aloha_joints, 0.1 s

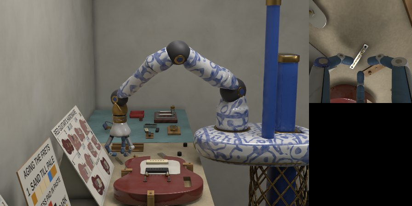R joints -37 54 -43 97 47 49 131, 547 57 29, 0 0 -100, -93 -37 0, 37, tips 0 -27 133, 23 13 133, -22 13 132. Torso joints 591. Base. Camera 387 1869 600, 1 -98 -19, -100 -1 -1
[-0.640, 0.944, -0.745, 1.696, 0.821, 0.848, 2.287, 0.26, 0.000, -0.027, 0.133, 0.023, 0.013, 0.133, -0.022, 0.013, 0.132, 0.591, 0.000, 0.000, 0.000]

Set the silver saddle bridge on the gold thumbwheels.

[-0.633, 0.961, -0.738, 1.684, 0.829, 0.844, 2.295, 0.26, 0.000, -0.026, 0.132, 0.023, 0.013, 0.132, -0.023, 0.013, 0.133, 0.591, 0.000, 0.000, 0.000]
